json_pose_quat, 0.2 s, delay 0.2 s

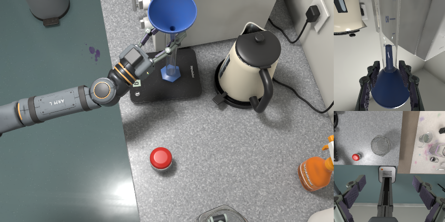R 612 -35 441, 0 0 -100, 0 -100 0, 106. L 653 513 267, 84 48 26, -50 87 1, 48. Camera 524 1 1060, 8 35 -93, 98 -21 1
{"right": {"position": [0.612, -0.035, 0.441], "rotation": [0.001, 1.000, 0.000, 0.000], "gripper": 0.106}, "left": {"position": [0.653, 0.513, 0.267], "rotation": [0.767, -0.155, 0.588, 0.207], "gripper": 0.048}}

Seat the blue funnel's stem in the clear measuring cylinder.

{"left": {"position": [0.624, 0.495, 0.257], "rotation": [0.767, -0.156, 0.587, 0.207], "gripper": 0.067}}
